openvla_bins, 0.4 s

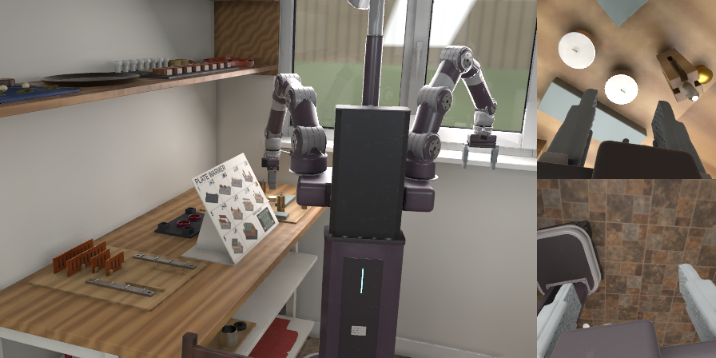R 797 -51 2123, -2 97 26, 99 5 -9, 94. L 14 24 2383, -3 97 26, -7 -26 96, 54. Base. Camera 717, 2 -97 -26

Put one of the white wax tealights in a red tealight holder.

128 128 128 128 128 128 255 130 135 128 128 128 128 145 128 128 128
